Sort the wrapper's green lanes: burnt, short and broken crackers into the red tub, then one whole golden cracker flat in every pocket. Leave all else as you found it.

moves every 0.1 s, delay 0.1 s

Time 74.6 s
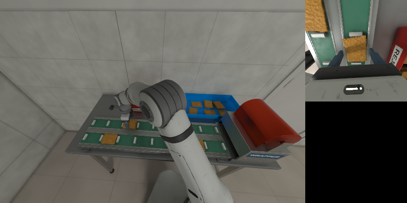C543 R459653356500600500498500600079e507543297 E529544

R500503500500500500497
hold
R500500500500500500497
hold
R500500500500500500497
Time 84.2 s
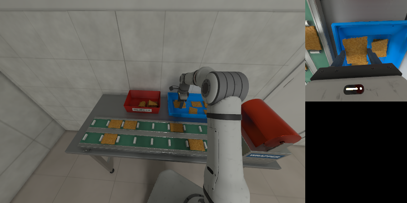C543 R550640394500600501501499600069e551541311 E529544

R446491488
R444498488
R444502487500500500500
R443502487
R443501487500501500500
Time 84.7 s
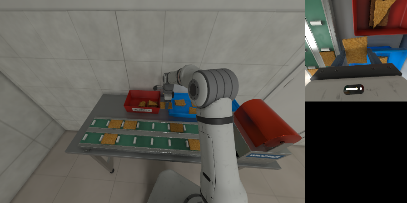C543 R524638388500600500502500600069e541539307 E529544

R444502487
R444502487
R444502487
R443502487500501501500
R443502487
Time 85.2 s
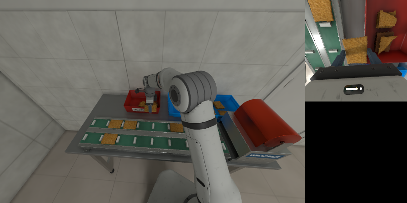C543 R494639381501600500503500600069e527540304 E529544

R444502487
R444502487500500500500
R444502487
R443502487
R444502487500501500500
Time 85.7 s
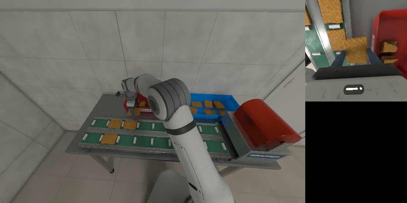C543 R460641373501600500504500600069e509547303 E529544

R444503487
R443503487
R443502487
R444502488500501501500
R444503488
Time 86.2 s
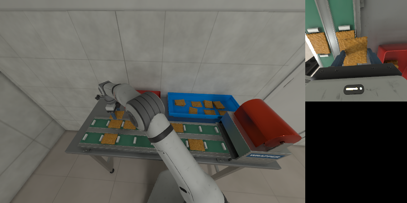C543 R430642366501600500505500600069e493560302 E529544

R445505488
R449508488
R458512490
R468515493
R481515496
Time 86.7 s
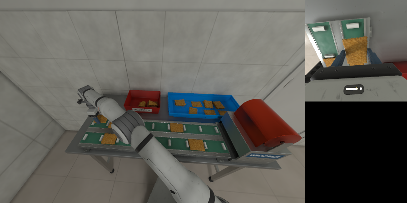C543 R406647360500600500505500600069e478583302 E529544

R492513498
R498507500
hold
R500500500
hold
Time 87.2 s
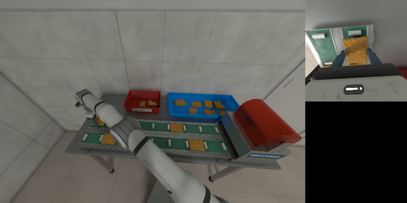C543 R404651359500600499505501600069e476587302 E529544

hold
hold
R501505500501502500500
R502510500
R501512500500501500500
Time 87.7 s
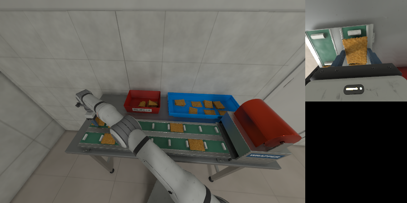C543 R404652359500600500507500600069e476586302 E529544

R501511500
R501509500
R500505500500500500513
R500502500
R500501500
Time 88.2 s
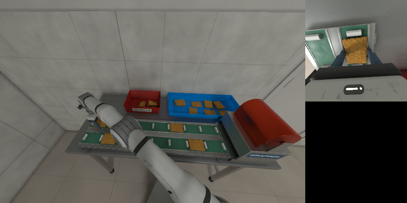C543 R404657360500600500507500600069e476587302 E529544

hold
hold
hold
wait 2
R500492500
R502482501
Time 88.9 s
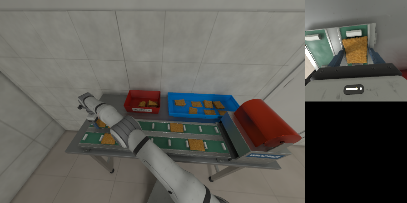C543 R404657359500600500507500600082e476587302 E529544

R509469504
R519463507
R534468513500499500500
R546479517500498500500
R553489520
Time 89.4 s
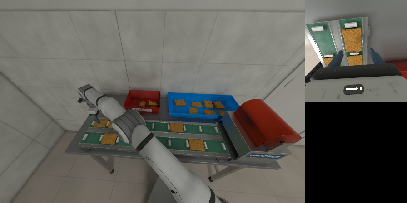C543 R415642364500600500506500600082e486570303 E529544

R554496520500498500500
R553499520
R553500520500498500500
R554501520
R554501520500499499500
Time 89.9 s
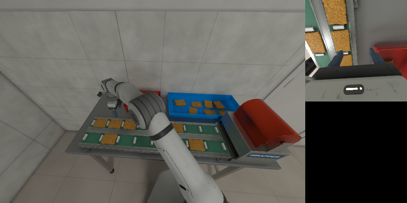C543 R440640374499600500503500600082e498557305 E529544

R554501520500498499500
R554501520
R554501520500498500500
R553501521
R553501521500499500500
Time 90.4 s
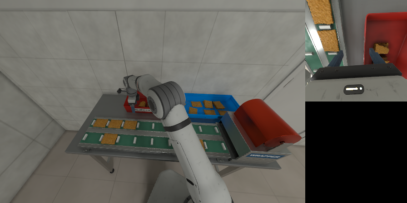C543 R472641386500600500500500600082e516550310 E529544

R553501521500498500500
R554500520
R554501520500499499500
R554501520500498499500
R553501520
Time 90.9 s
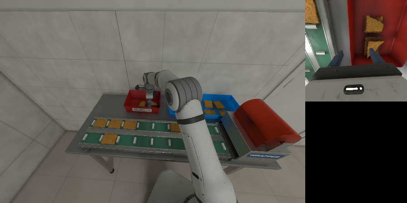C543 R501641397500600500497500600082e529550315 E529544

R553501520500499500500
R553501521500498500500
R554502521
R554501521500498500500
R554501520
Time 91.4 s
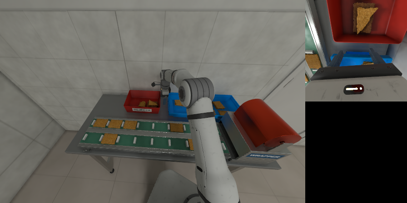C543 R529642409500600500494500600082e543555322 E529544

R553502520500499499500
R552503520501498499500
R549503519
R542504516500499500500
R533506512
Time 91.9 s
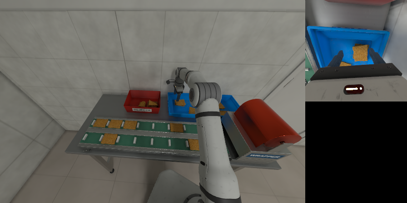C543 R556643419500600500491500600082e555566329 E529544

R521508508
R511508504
R504505501
hold
hold
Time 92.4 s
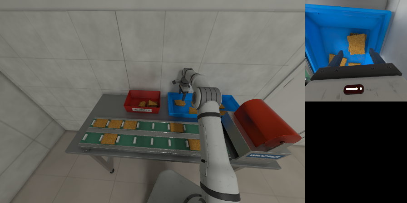C543 R565647422500600500491500600082e558570331 E529544

hold
hold
R500506501
R501513501500499500500
R501522501
R501526501500499500500
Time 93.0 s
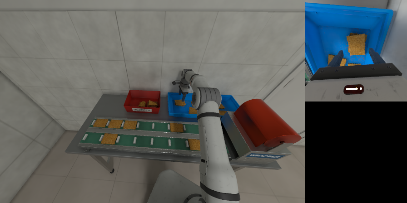C543 R565651423500600500490500599082e558573332 E529544

R500527501500499500500
R500523501501499500497
R500516500
R500510499500500500500
R500505500500500500497
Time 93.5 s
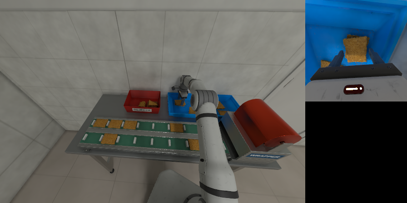C543 R565662423500600500489500599079e559577334 E529544

hold
R500499500500500500497
hold
R500500500500500500497
hold
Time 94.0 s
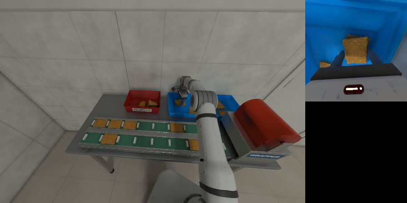C543 R565663423500600500489500599070e559577334 E529544

R500499500500500500497
hold
R500498500
R500492499
R499482499
